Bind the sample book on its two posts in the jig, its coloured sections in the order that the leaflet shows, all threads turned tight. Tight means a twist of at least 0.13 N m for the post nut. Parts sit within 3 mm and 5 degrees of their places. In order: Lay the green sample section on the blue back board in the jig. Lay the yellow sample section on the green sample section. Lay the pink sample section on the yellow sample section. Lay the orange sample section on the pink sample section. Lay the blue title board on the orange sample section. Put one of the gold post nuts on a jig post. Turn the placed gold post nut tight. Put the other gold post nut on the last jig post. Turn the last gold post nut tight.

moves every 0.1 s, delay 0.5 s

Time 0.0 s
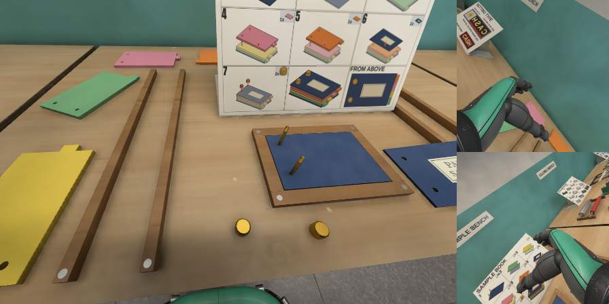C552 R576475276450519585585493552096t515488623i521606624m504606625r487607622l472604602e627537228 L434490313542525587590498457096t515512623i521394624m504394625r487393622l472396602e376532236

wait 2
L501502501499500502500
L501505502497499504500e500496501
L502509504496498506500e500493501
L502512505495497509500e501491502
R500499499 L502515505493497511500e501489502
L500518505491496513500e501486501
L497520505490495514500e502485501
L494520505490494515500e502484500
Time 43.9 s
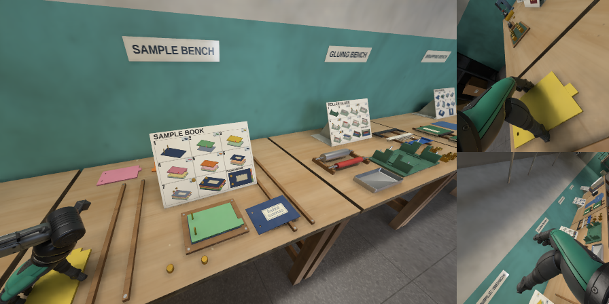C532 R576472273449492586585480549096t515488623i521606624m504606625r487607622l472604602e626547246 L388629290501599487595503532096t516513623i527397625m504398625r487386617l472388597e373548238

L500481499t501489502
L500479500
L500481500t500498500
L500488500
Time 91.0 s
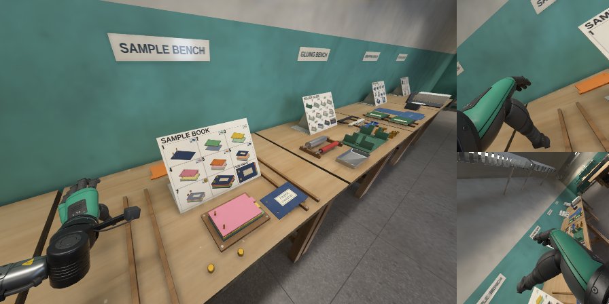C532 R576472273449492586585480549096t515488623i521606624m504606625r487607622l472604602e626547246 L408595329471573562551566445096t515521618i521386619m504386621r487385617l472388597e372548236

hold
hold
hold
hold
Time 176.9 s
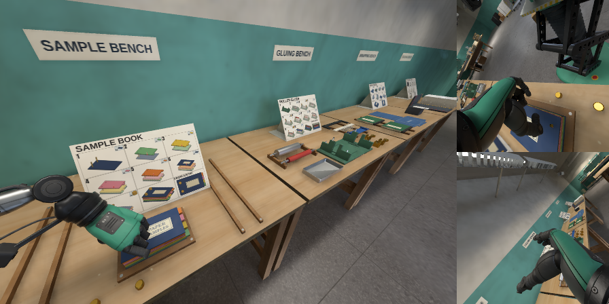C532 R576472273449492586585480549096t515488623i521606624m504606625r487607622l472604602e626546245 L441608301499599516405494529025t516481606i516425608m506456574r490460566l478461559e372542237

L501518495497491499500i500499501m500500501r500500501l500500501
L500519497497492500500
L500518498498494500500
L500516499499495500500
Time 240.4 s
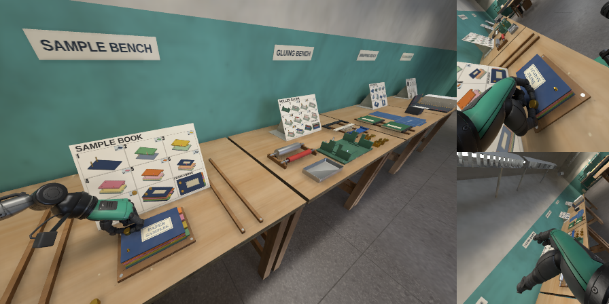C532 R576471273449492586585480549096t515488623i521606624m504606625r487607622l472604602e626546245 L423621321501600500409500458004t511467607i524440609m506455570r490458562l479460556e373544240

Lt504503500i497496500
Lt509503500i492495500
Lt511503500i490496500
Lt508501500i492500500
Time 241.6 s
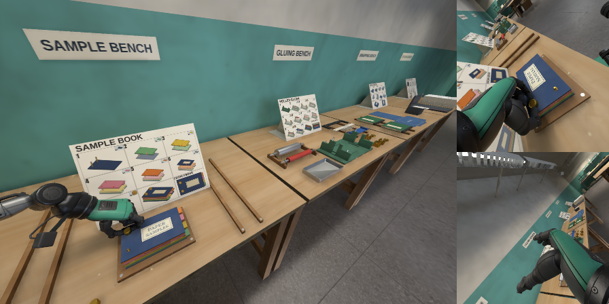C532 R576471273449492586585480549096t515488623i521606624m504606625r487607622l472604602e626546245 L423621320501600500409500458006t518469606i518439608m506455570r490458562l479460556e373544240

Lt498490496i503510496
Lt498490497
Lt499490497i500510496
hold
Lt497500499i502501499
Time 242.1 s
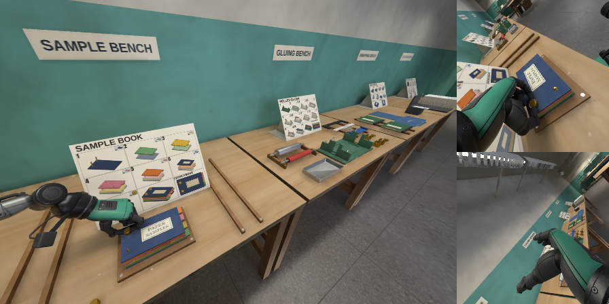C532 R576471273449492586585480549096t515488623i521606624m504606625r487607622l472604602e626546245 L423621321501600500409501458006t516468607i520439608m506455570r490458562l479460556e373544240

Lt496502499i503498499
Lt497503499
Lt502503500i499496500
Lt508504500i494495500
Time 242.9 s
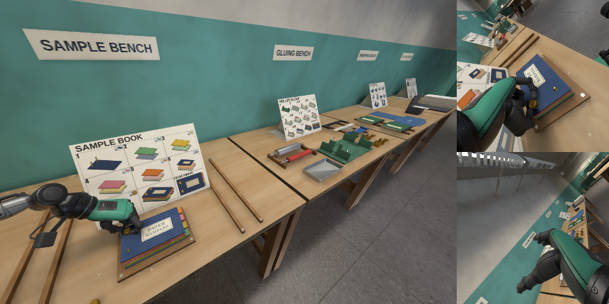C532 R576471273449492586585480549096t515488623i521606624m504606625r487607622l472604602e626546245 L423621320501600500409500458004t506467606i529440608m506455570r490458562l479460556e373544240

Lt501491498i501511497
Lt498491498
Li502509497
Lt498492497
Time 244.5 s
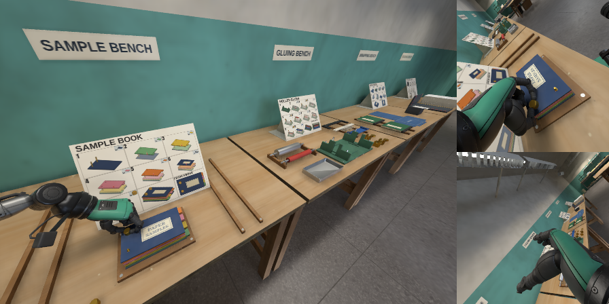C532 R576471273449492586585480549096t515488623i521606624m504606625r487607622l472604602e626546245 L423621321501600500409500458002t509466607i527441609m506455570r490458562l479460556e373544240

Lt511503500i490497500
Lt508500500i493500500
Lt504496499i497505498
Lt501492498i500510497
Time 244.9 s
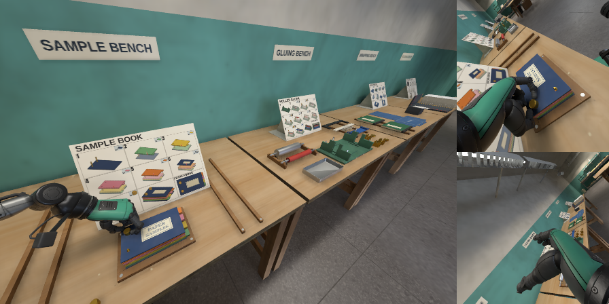C532 R576471273449492586585480549096t515488623i521606624m504606625r487607622l472604602e626546245 L423621320501600500409500458005t506468606i530439608m506455570r490458562l479460556e373544240

Lt500491497i501510497
Lt498492498
Li502508497
Lt498492497i503508496
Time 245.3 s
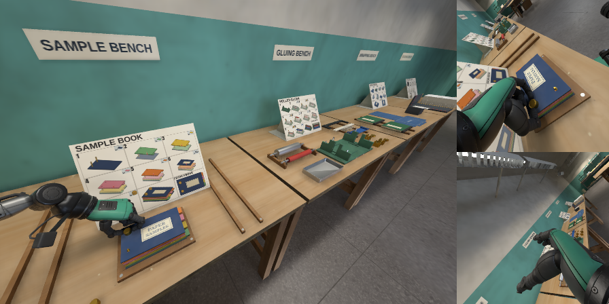C532 R576471273449492586585480549096t515488623i521606624m504606625r487607622l472604602e626546245 L423621320501600500409500458010t518471606i519435608m506455570r490458562l479460556e373544240

Lt497491496i503509496
Li503509496
Lt497490497i502510496
Li502510496
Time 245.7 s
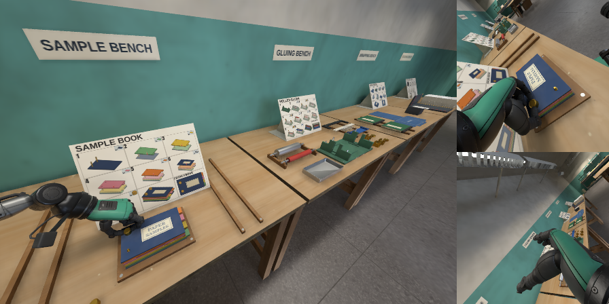C532 R576471273449492586585480549096t515488623i521606624m504606625r487607622l472604602e626546245 L423621321501600500409500458006t518469607i518439608m506455570r490458562l479460556e373544240

Lt499490497i500510496
hold
Lt502495498i499506497
Lt499500499i502501499
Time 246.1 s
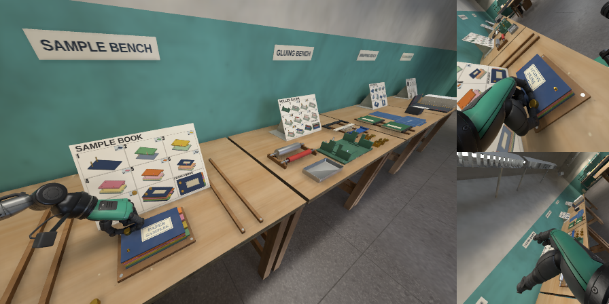C532 R576471273449492586585480549096t515488623i521606624m504606625r487607622l472604602e626546245 L423621321501600500409501458005t514468607i522439608m506455570r490458562l479460556e373544240

Lt497503500i503497500
Lt498504500i501496500
Lt503504500i497495500
Lt508503500i493496500
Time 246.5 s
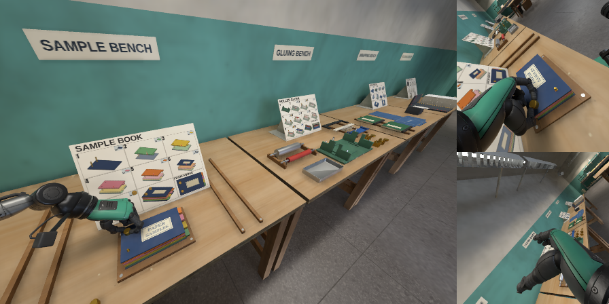C532 R576471273449492586585480549096t515488623i521606624m504606625r487607622l472604602e626546245 L423621321501600500409501458002t508465607i527441608m506455570r490458562l479460556e373544240

Lt510503500i491497500
Lt499500500i501500500
Lt501501500i498499500m500501503r500501502l500500501
Lt503502500i496498500m500501505r500500502l500502503
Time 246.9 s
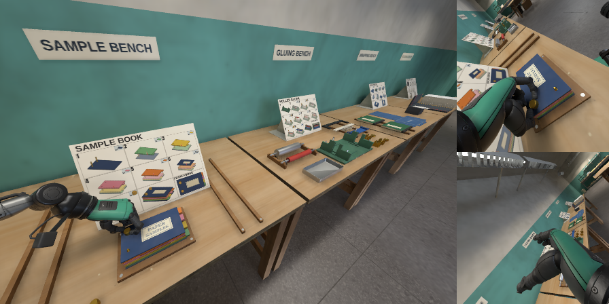C532 R576471273449492586585480549096t515488623i521606624m504606625r487607622l472604602e626546245 L423621320501600500409500458005t506467607i530439608m506455570r490458562l479460556e373544240

Lr500500502
Lt503495500i496505500r500501503l500501503
Lt501495500
hold
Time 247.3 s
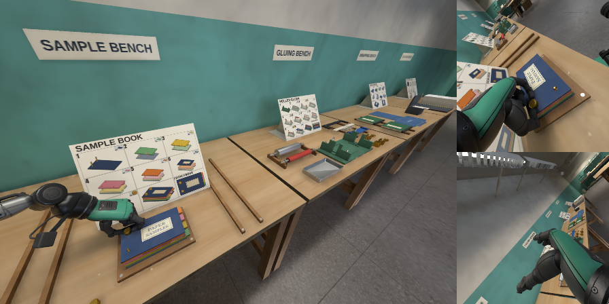C532 R576471273449492586585480549096t515488623i521606624m504606625r487607622l472604602e626546245 L423621320501600500409500458010t515471607i522435608m506455570r490458562l479460556e373544240

Lt500501499i500501499
Lt501499498i501503498m500500499r500500499l501500499
Lt501496497i501505497m500500497r500500497l501500497
Lt501494497i501506497
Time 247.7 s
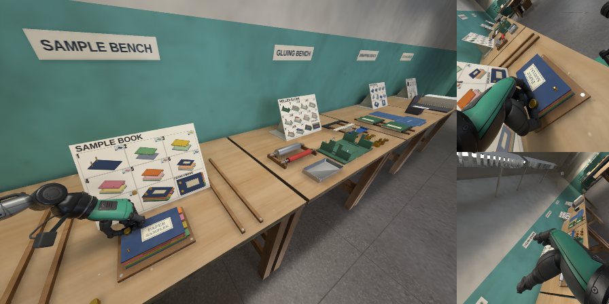C532 R576471273449492586585480549096t515488623i521606624m504606625r487607622l472604602e626546245 L423621320501600500409500458011t517472607i518434608m506456574r490459564l478461559e373544240

Lm500500497r500500497
Lt500494498i501507497m500500497r500500497l501499497
Lm500500497
Lm500500497r500500497
Lm500500497r500500497l500500498
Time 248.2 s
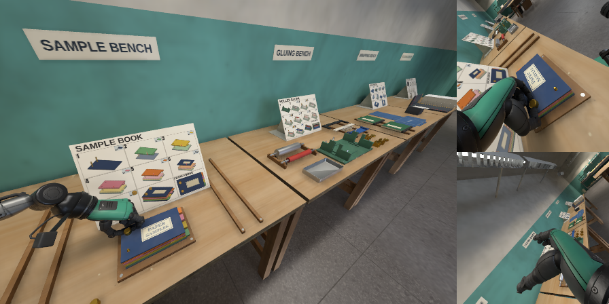C532 R576471273449492586585480549096t515488623i521606624m504606625r487607622l472604602e626546245 L423621320501600500409500458007t517469606i518438608m506456573r490460565l479461559e373544240

hold
Lm500500497r500499497l500500498
hold
hold
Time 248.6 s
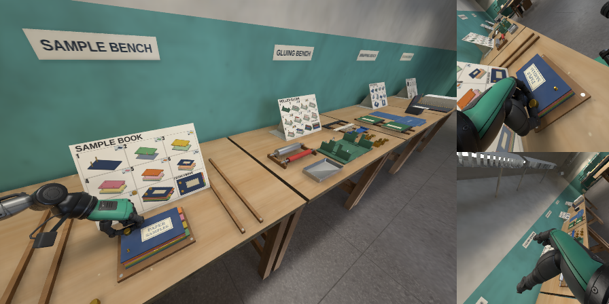C532 R576471273449492586585480549096t515488623i521606624m504606625r487607622l472604602e626546245 L423621321501600500409501458006t517468606i518439608m506456569r490460561l479460555e373544240

Lm500499498r499499499l500499499
hold
hold
Lr500499499l500499499
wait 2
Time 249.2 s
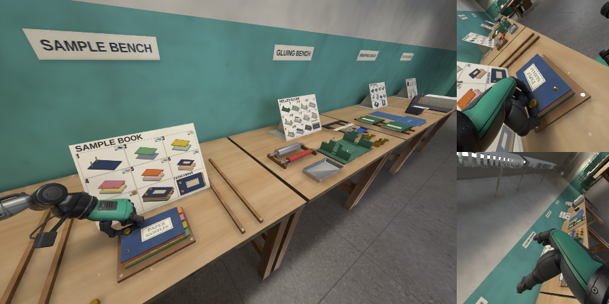C532 R576471273449492586585480549096t515488623i521606624m504606625r487607622l472604602e626546245 L423621321501600500409501458006t517468606i518439608m506456564r490459557l479460552e373544240

hold
Lt501496498i501502498m500500501r500500501l500500501
Lt500502500i500496500m500500502r500501502l500501502
Lt500503500i500495500m500500503r500501503
Lt501502500m500500503l501501502
Li499498500r500500502l501500502
Lm500500502r500500502
L500500500i500501500
Lt501497499i501504499m500500502l500500501
Lt500493498i501509498r500500501
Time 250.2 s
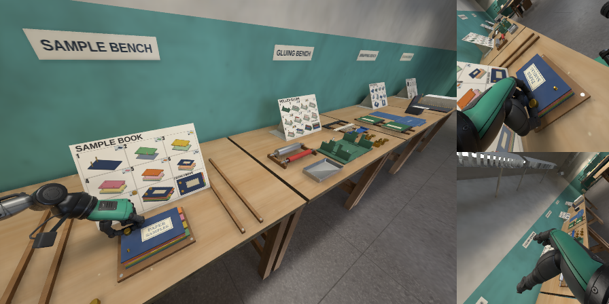C532 R576471273449492586585480549096t515488623i521606624m504606625r487607622l472604602e626546245 L423621320501600500409501458009t517470606i518436608m506455565r490459558l478459553e373544240

Lt500490497i501511497
Lt498491498i501509498
Lm500500501r500500501
Lt498492497i502508497l501500501
Lt498491496i503508496
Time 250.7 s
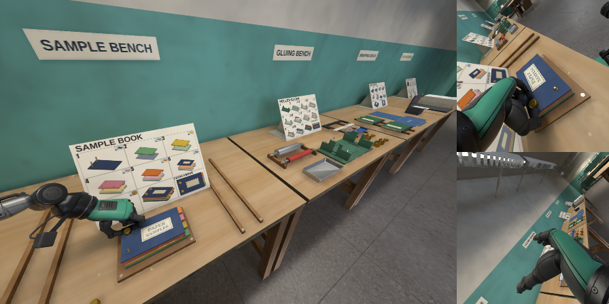C532 R576471273449492586585480549096t515488623i521606624m504606625r487607622l472604602e626546245 L423621321501600500409501458010t518470606i518435608m506455568r490459560l478459555e373544240

Lt498491496i504509496
Lt498490496
Lt498490496i502510496
Lt499489496i501510496
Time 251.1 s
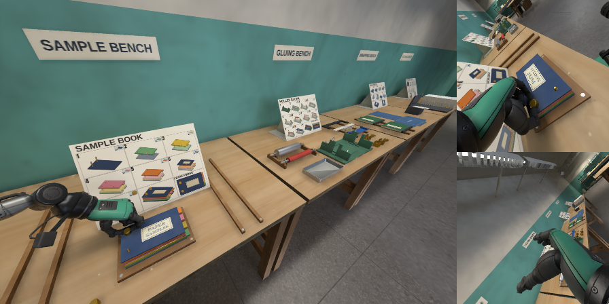C532 R576471273449492586585480549096t515488623i521606624m504606625r487607622l472604602e626546245 L423621321501600500409501458006t516468607i518439608m506456569r490459561l478459555e373544240

hold
Lt498499500i503501500
Lt497503500i503498500
Lt497504500i503497500
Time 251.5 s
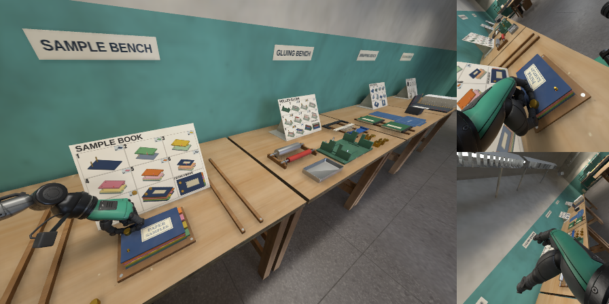C532 R576471273449492586585480549096t515488623i521606624m504606625r487607622l472604602e626546245 L423621321501600500409501458005t512467607i523439608m506455570r490459562l479459556e373544240

Lt501504500i500496500
Lt507504500i494495500
Lt511504500i489495500
Lt511503500i489497500
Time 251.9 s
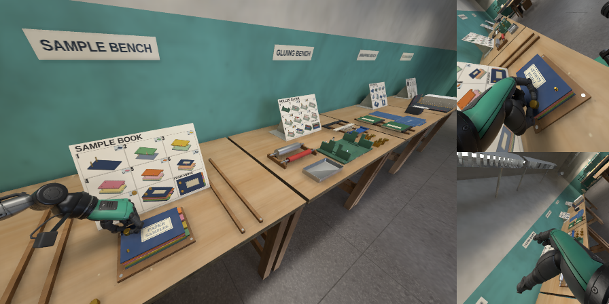C532 R576471273449492586585480549096t515488623i521606624m504606625r487607622l472604602e626546245 L424621321501600500409500458000t507464606i527442608m506455570r490459562l479459556e373544240

Lt507499499i494501499
Lt504495498i499507498
Lt501491497i501511497
Lt499491498i502510497
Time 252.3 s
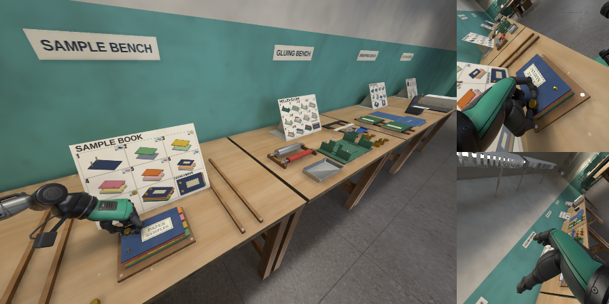C532 R576471273449492586585480549096t515488623i521606624m504606625r487607622l472604602e626546245 L423621320501600500409500458007t507468606i528437608m506455570r490459562l479459556e373544240

Lt498492498
hold
Lt498491497i502508497
Lt498491496i503508496
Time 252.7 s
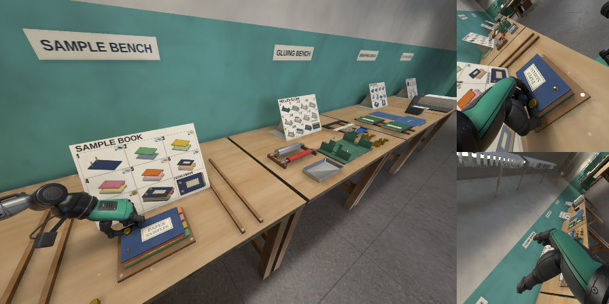C532 R576471273449492586585480549096t515488623i521606624m504606625r487607622l472604602e626546245 L423621320501600500409500458009t518470606i518436607m506455570r490459562l479459556e373544240

Lt497490496i503509496
Lt498490496i503510496
Lt498489496
Li500510496
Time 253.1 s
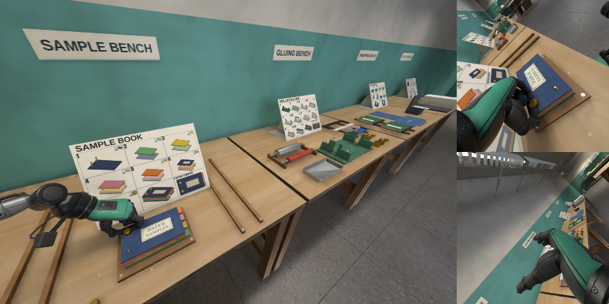C532 R576471273449492586585480549096t515488623i521606624m504606625r487607622l472604602e626546245 L423621321501600500409500458006t516468607i519439608m506455570r490459562l479459556e373544240

Lt497498499i502503499
Lt496500499i503500499
Lt495503500i503498500
Lt498503500i501497500
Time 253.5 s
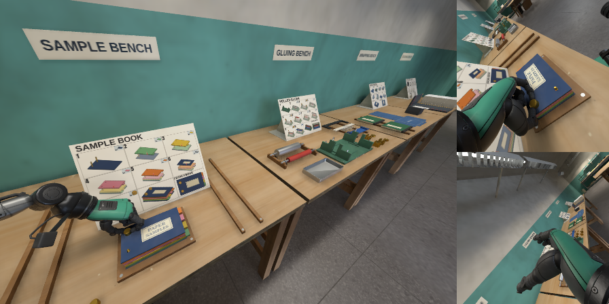C532 R576471273449492586585480549096t515488623i521606624m504606625r487607622l472604602e626546245 L423621320501600500409500458004t512467607i523439608m506455570r490459562l479459556e373544240

Lt504504500i496495500
Lt510504500i491495500
Lt513503500i489496500
Lt509501500i492499500
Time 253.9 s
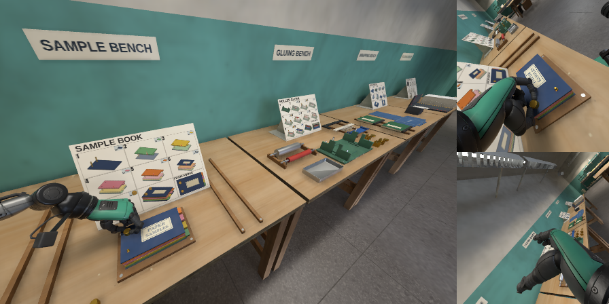C532 R576471273449492586585480549096t515488623i521606624m504606625r487607622l472604602e626546245 L424621321501600500409500458002t507465606i528441608m506455570r490459562l479459556e373544240

L500500500t505497499i497504499
Lt501492498i500509498
Lt501490497i502511497
Lt499492498
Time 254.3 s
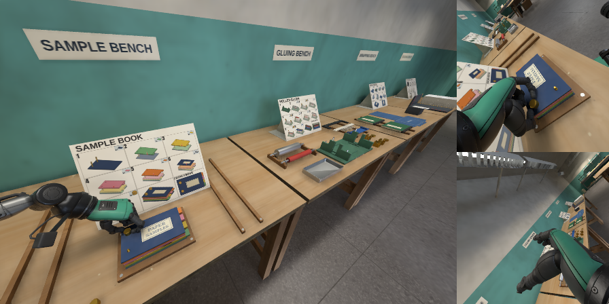C532 R576471273449492586585480549096t515488623i521606624m504606625r487607622l472604602e626546245 L423621320501600500409500458008t509469606i525436608m506455570r490459562l479459556e373544240

Lt499492497
Lt498492497i502508496
Lt497491496i503508496
Li503509496
